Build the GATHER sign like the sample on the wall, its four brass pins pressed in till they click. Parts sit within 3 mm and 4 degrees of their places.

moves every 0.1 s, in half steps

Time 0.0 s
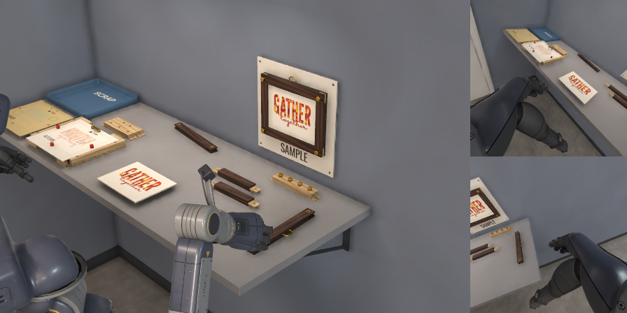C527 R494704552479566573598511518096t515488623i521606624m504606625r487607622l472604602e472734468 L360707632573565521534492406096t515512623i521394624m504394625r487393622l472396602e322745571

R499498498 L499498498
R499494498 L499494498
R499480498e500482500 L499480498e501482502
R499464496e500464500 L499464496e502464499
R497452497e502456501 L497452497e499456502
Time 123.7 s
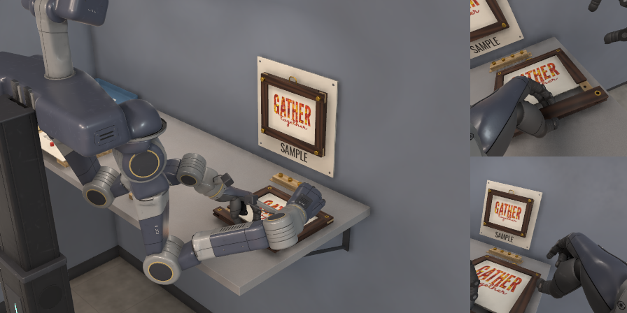C527 R535729617506568573558438553027t515517624i515576625m506543574r490540566l479539560e451742578 L502756633525593472426500433023t515474625i524436626m507436625r490458556l478458551e400736658

L498498501
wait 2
L495508503500498500500
L491518506500496500500
L493518506
L497510503
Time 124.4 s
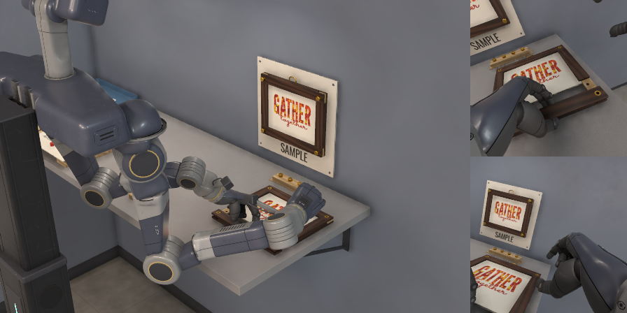C527 R535729617506568573558438553027t515517624i515576625m506543574r490540566l479539560e451742578 L502759634525593473427500432023t515474625i524436626m507436625r489458556l478458551e399737658

L499504502
L501500502t502487497i499507498m499505499r500499500
L498500501t501496499i499503499m500502499r500499500
L495500497t500501500i500499500m500499500r500501500
Lt500502500i500498500m500498500r500501500
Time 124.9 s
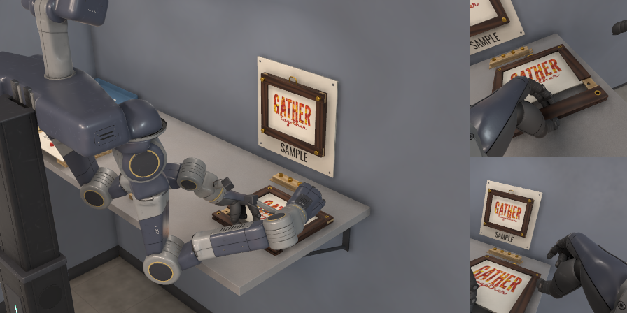C527 R535729617506568573558438553027t515517624i515576625m506543574r490540566l479539560e451742578 L502760634526593473427500432025t515475625i524435626m507435625r490457556l478458551e399737658

Lt500503500i500497500m500496500
Lt500504500i500496500m500495500
L496498501501498498500t500506500i500493500m500492500r500500503l500501504
L496494499510498489500t500503500m500492500r500501504l500501503
L495492495518500481500r500501507l501502506
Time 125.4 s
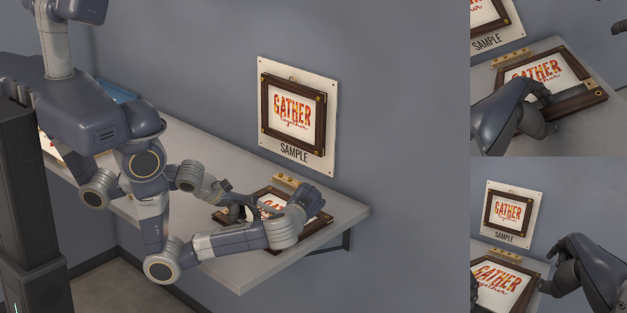C527 R535729617506568573558438553027t515517624i515576625m506543574r490540566l479539560e451742578 L502760634529593476428505431038t515480625i524428626m507427625r490459559l478459554e397737657

L495490497520500476500m500499500l500501503
L496492499519500476500m500501500r500501504l500500503
L503496505511500487500r500500502l500500502
L511498511m500501500r500500502
L517498518r500500502
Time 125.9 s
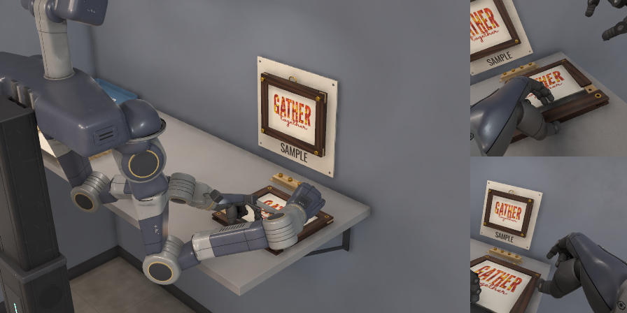C527 R535729617506568573558438553027t515517624i515576625m506543574r490540566l479539560e451742578 L503758635542590488430524433039t515480625i524427626m507426625r490460565l478460558e393739657

L517498518t500499500l501500501e513494511
L515498517e513494511
L512500515
L511498511
L509496510
